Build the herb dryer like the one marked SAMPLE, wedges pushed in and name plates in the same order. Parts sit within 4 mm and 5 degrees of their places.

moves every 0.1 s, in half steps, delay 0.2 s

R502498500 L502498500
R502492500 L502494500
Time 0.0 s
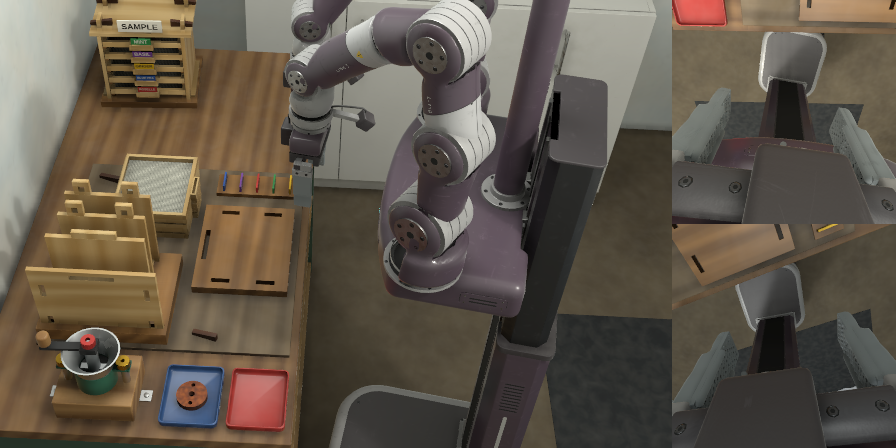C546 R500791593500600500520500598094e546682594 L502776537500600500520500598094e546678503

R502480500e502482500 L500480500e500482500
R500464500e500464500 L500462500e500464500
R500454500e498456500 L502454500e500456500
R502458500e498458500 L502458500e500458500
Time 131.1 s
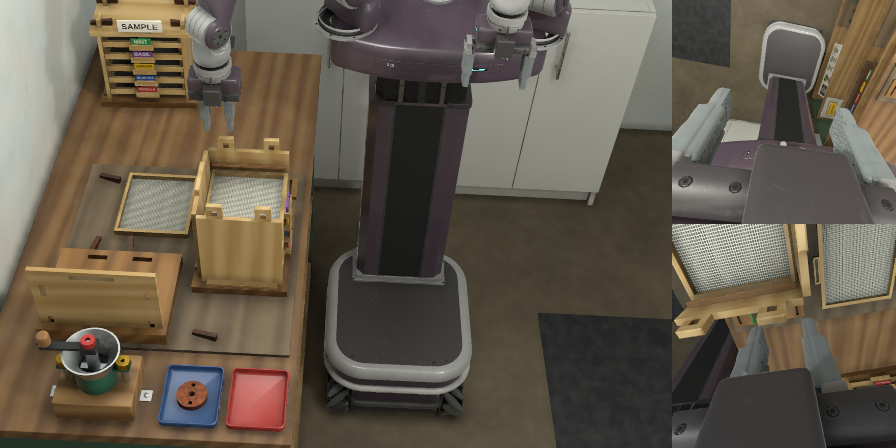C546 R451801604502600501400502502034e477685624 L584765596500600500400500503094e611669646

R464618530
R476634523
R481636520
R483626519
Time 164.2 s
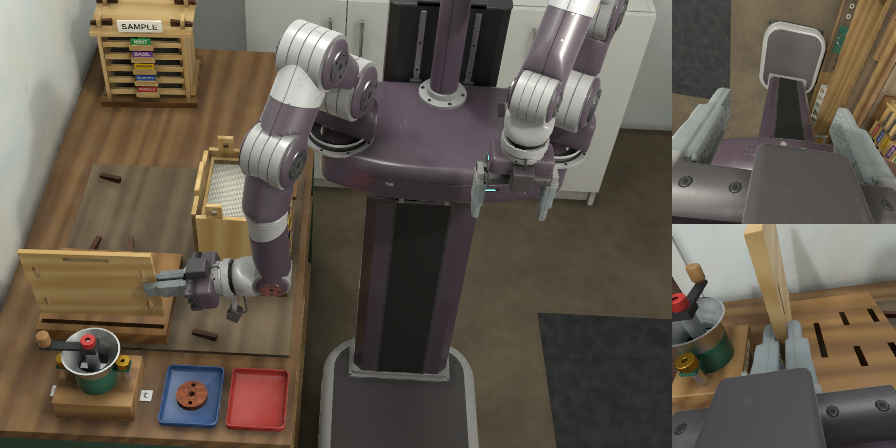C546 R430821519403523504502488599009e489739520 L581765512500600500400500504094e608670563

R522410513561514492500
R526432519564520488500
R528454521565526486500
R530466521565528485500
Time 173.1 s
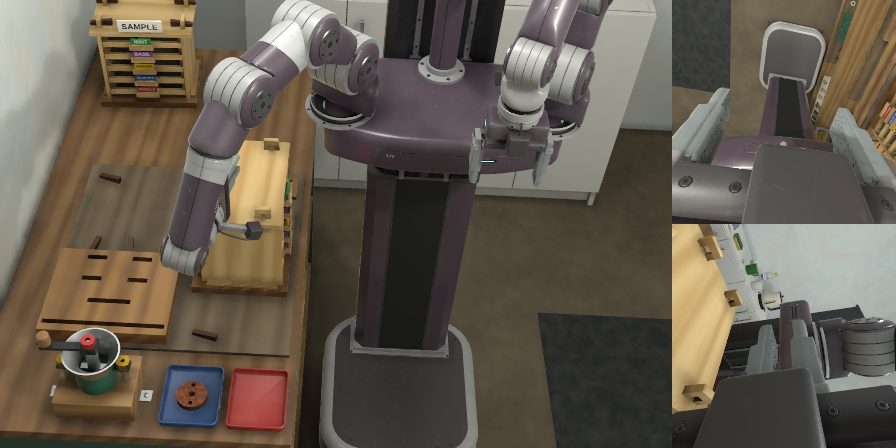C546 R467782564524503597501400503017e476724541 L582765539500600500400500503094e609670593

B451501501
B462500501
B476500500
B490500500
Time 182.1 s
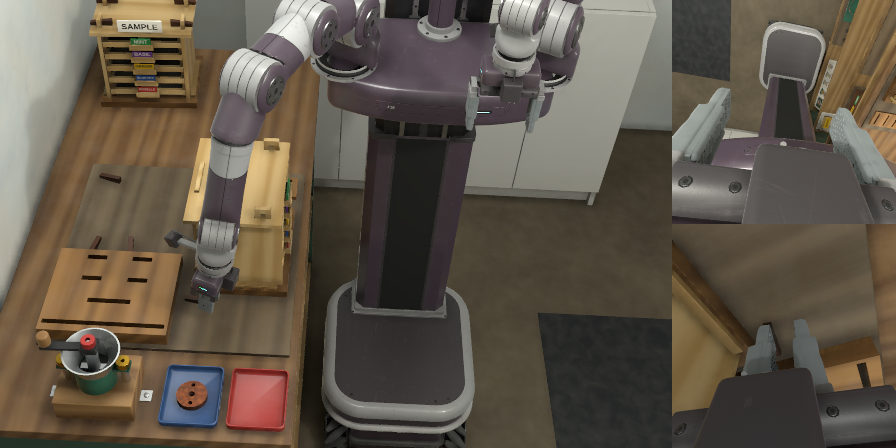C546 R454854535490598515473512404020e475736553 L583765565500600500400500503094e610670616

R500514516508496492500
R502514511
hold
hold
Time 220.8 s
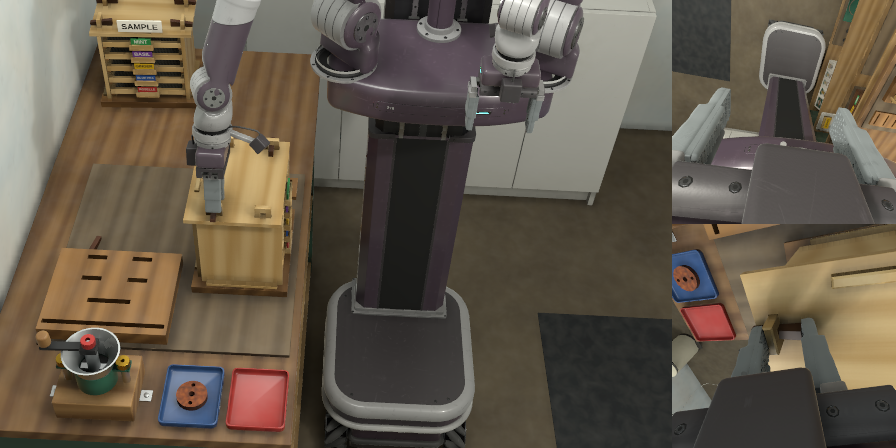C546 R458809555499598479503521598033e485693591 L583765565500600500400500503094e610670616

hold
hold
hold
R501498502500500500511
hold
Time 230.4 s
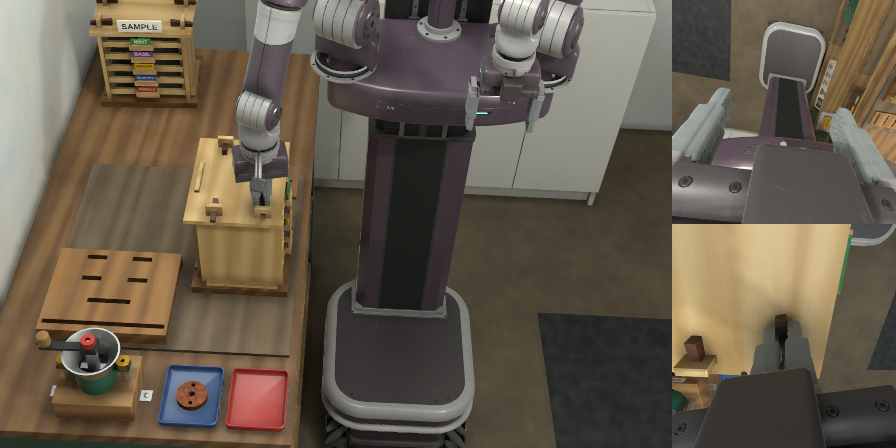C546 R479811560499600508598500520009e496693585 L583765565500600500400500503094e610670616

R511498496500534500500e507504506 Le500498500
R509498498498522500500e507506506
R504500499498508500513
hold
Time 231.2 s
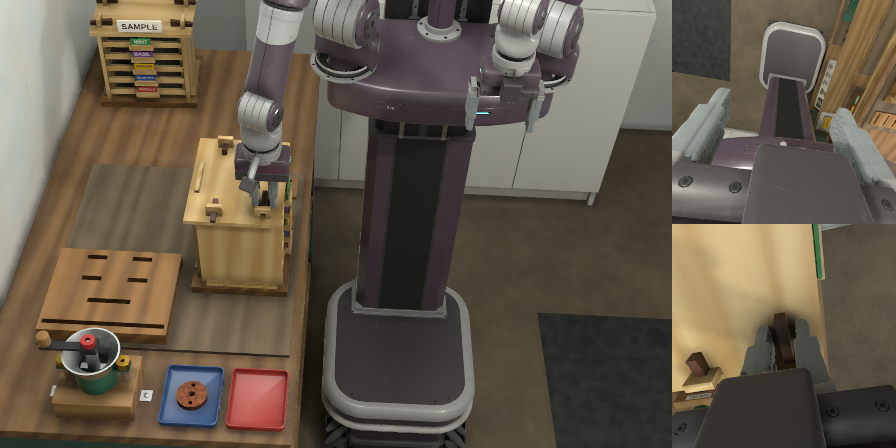C546 R481811559500600508600500497022e497694586 L583765565500600500400500503094e610670616

R501494502
R502480500
R502466500500498500540
R500464500500488500540
R500470500498474501540
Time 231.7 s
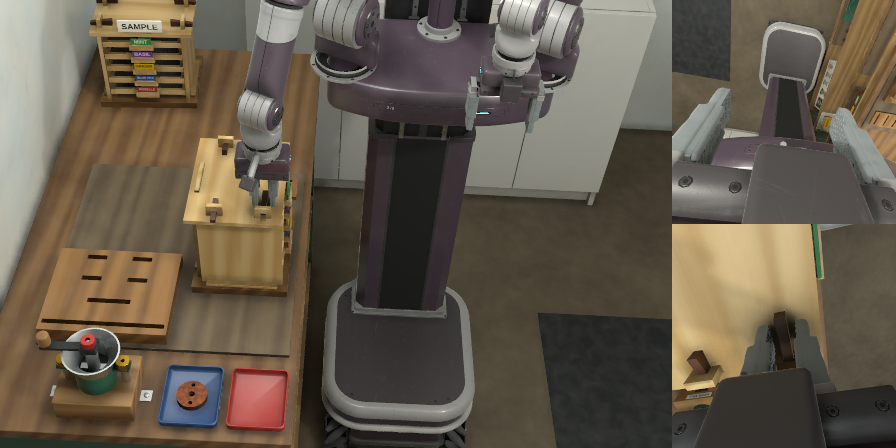C546 R481808559500600508600500497022e499692588 L583765565500600500400500503094e610670616

R500482500495454503512
R500492500493436502500
R499498498491424502500
R499498498491416502500e498488501 Le500502500
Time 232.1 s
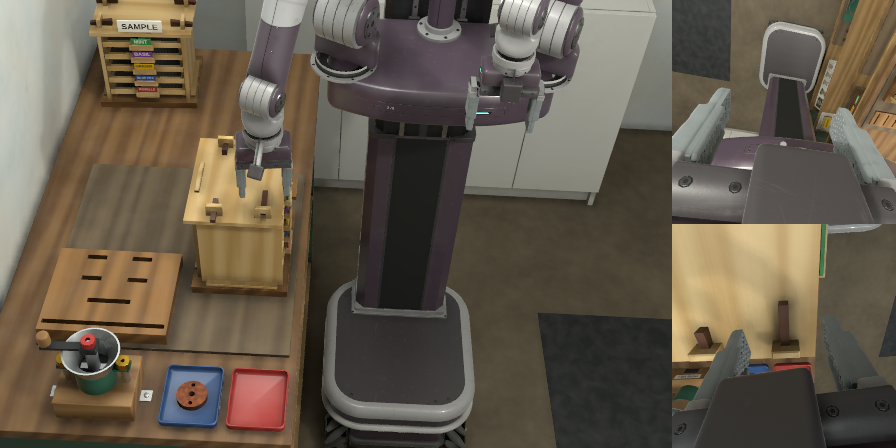C546 R481803559497600505598501522069e501689591 L583765565500600500400500503094e610670616

R500498498491414502500
R501498496491416502500
R501496496491416502500
R502496499491418502500e495492505 Le500502500
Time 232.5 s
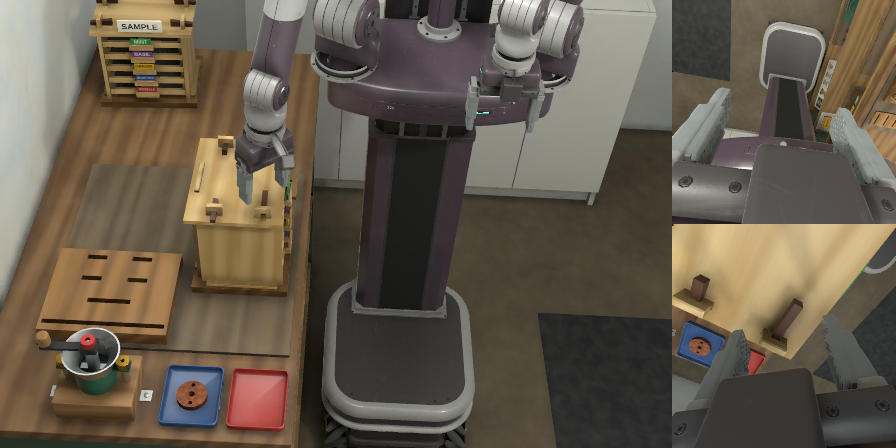C546 R480803558496600496567506574069e501687592 L583765565500600500400500503094e610670616

R502498499491428502500
R502502499493442502500
R502512499496460501500
R502522500498476501500
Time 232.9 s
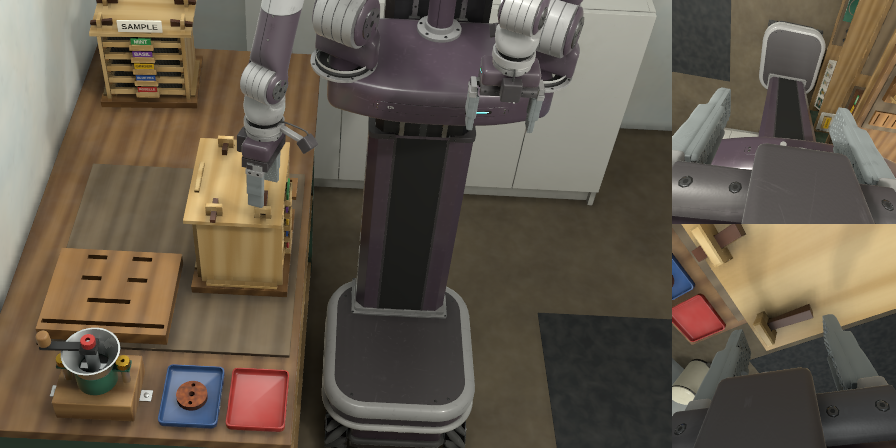C546 R481803557498599489518512598069e500686594 L583765565500600500400500503094e610670616

R502528500
R502526500
R500514500
R501504502
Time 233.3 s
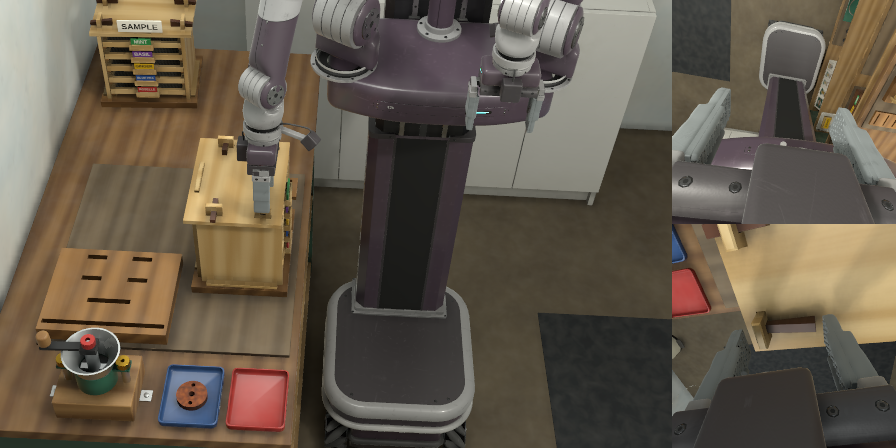C546 R481808557500599487503513599069e498690591 L583765565500600500400500503094e610670616

hold
hold
R502498500500500500494
R500498498
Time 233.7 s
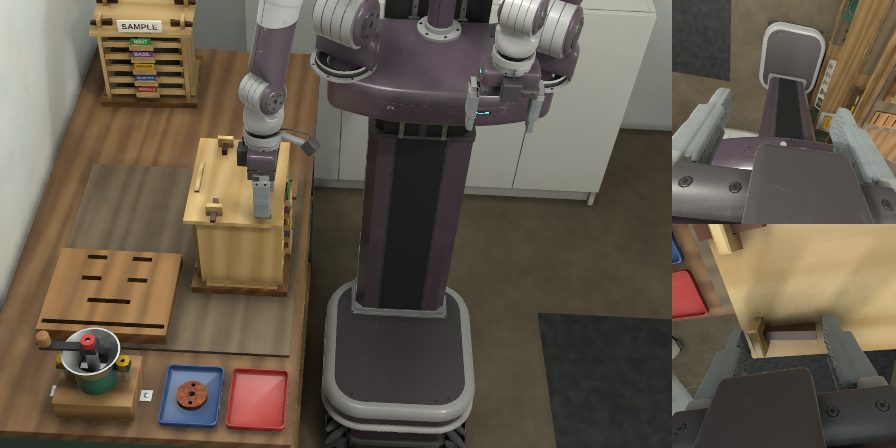C546 R481809557500599487504513599069e498690591 L583765565500600500400500503094e610670616

R500500498502498500496
R501500496
R501498496498500500495
R501498494
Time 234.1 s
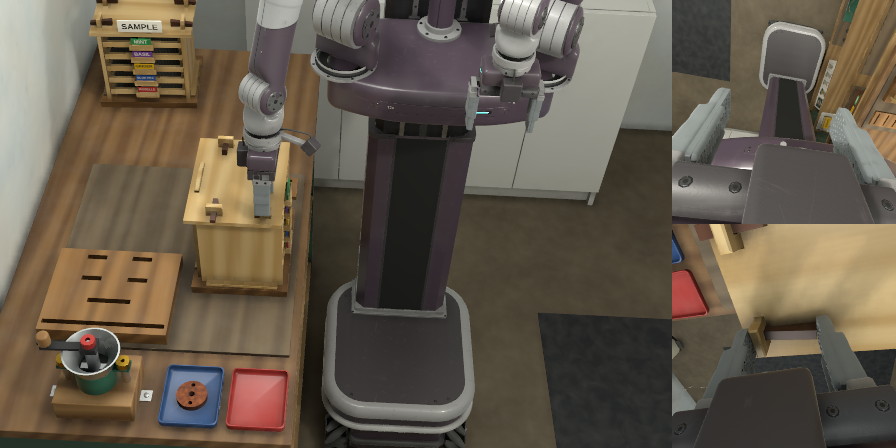C546 R481809557500599488503512599059e497690590 L583765565500600500400500503094e610670616

R501498494496500501493
R501498494
R501498494496500499493
R502498492494500501500
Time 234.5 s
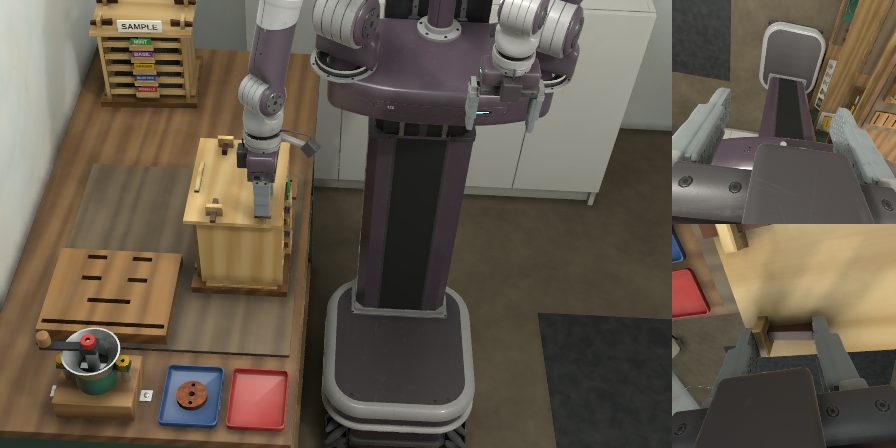C546 R481809556499599486503514599051e498690590 L583765566500600500400500503094e610670616

R502498492494500501492
R501498494494500501500
R501498496494500501488
R501498496492500500500
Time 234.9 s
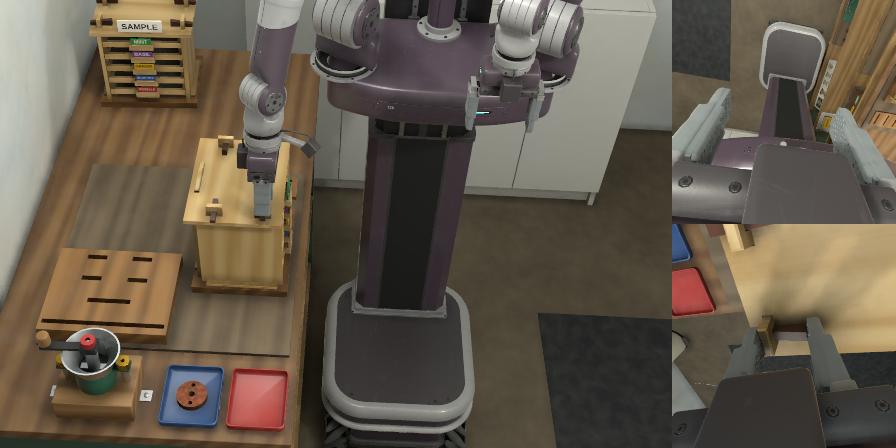C546 R481809555500599483503517599042e498691592 L583765566500600500400500503094e610670616

R502500499494500501500
Re503502505
R502500500498500500500e498498500
R502500500498500500507e497498497 Le499500498
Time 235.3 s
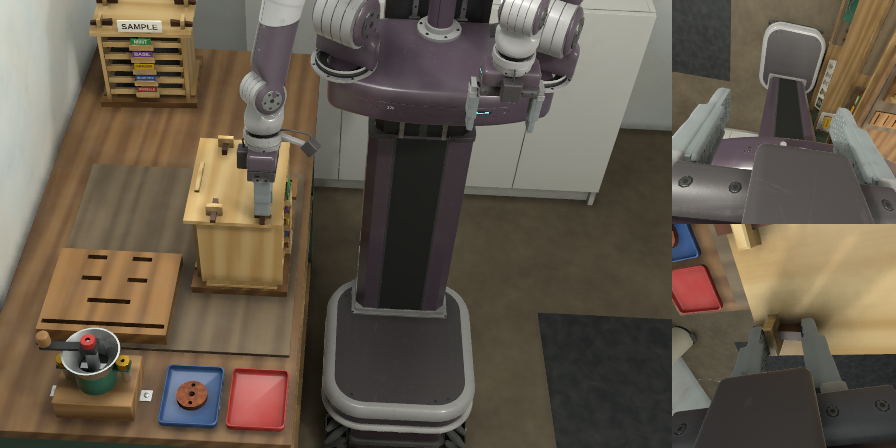C546 R481809554499598479503521598033e499692594 L583765565500600500400500503094e610670616

hold
hold
hold
hold
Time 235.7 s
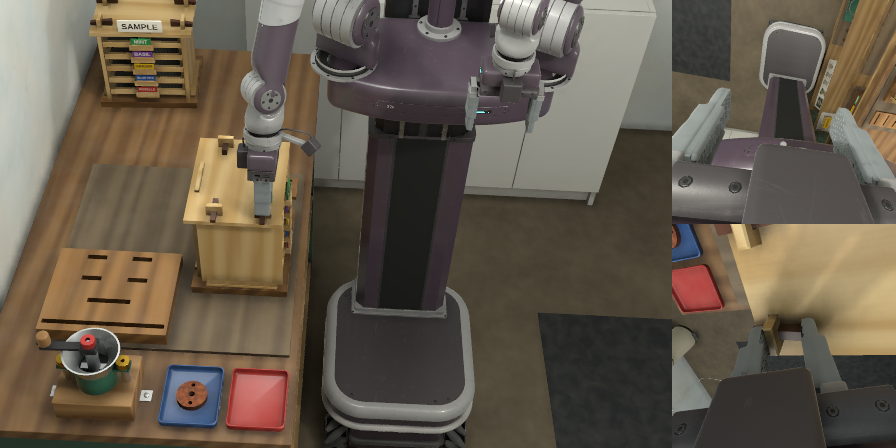C546 R481809554499598478503522598033e499691593 L583765565500600500400500503094e610670616

hold
R502498500500500500511
hold
hold
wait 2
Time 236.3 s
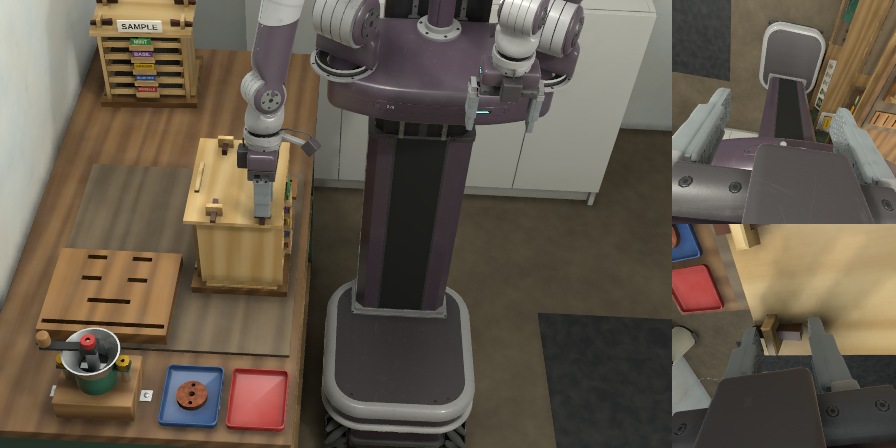C546 R481809554499598479503521598044e499691593 L583765565500600500400500503094e610670616

Re495496495 Le500502500
R501488504
R500470508
R500450510500500500540
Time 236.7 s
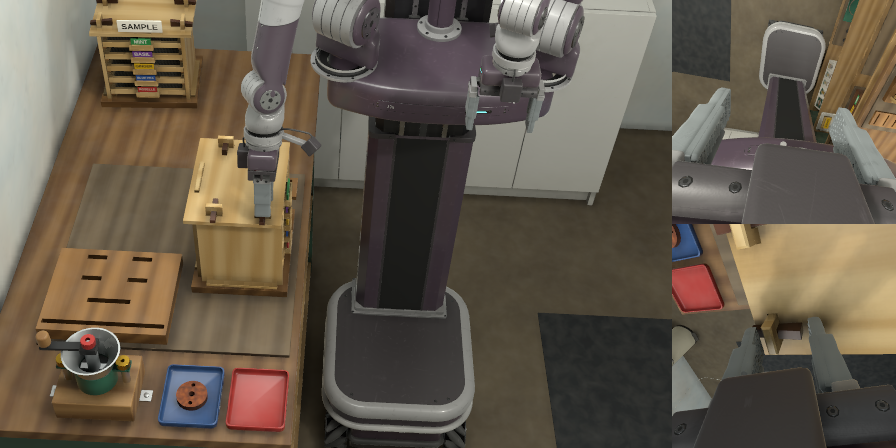C546 R481808554499598478503522598044e498690593 L583765565500600500400500503094e610670616

R502434509500500500540
R501422502500500500539
R501412496
R500418492
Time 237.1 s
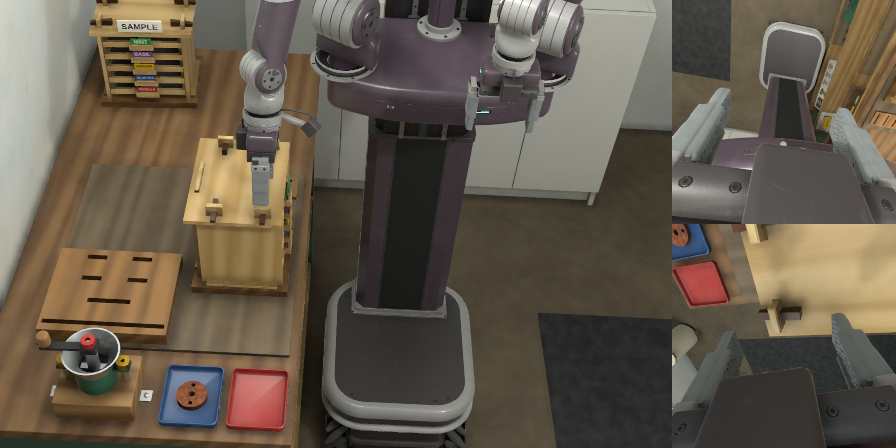C546 R481795556499598478503522597094e502681599 L583765566500600500400500503094e610670616

R502438492
R501464494
R500484498
hold
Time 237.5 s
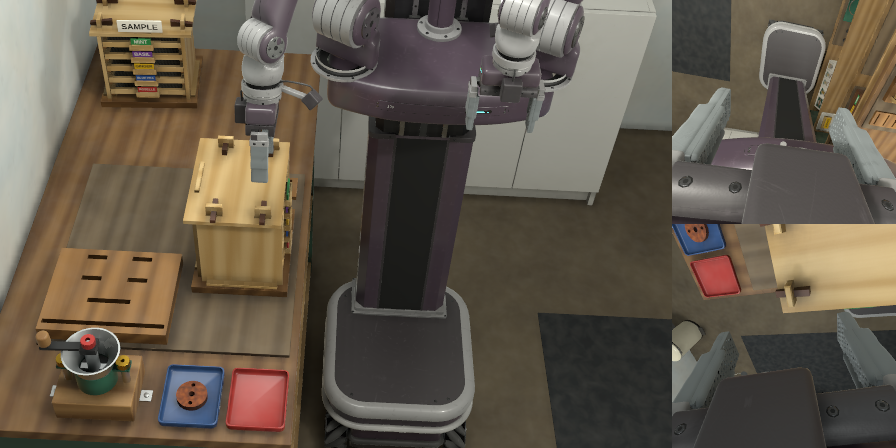C546 R481782554499598478503522598094e507675606 L583765566500600500400500503094e610670616

hold
hold
hold
hold
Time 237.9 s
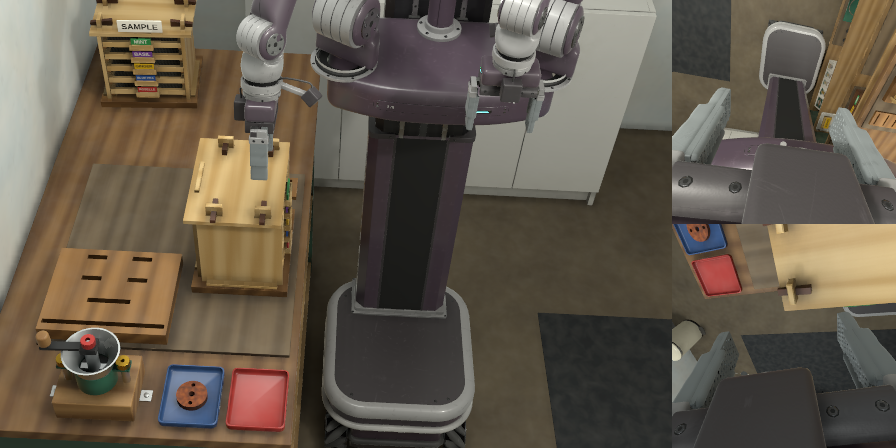C546 R481782554499598478503522598094e507675606 L583765565500600500400500503094e610670616

hold
hold
hold
hold
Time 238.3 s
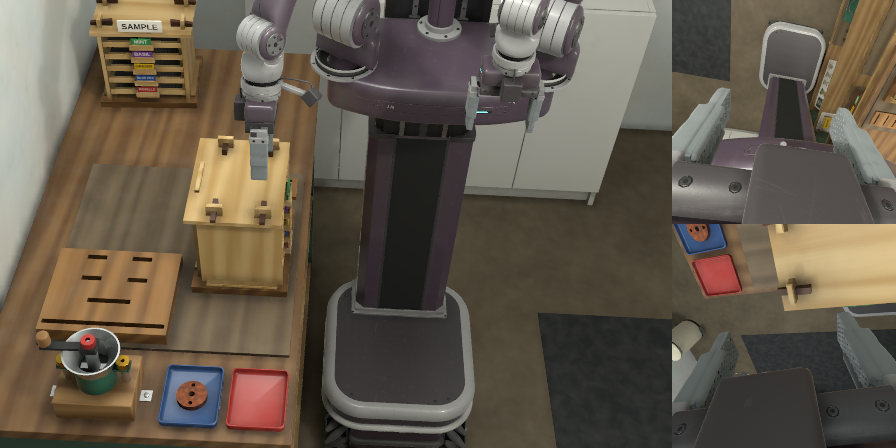C546 R481782554499598478503522598094e507675606 L583765565500600500400500503094e610670616

done
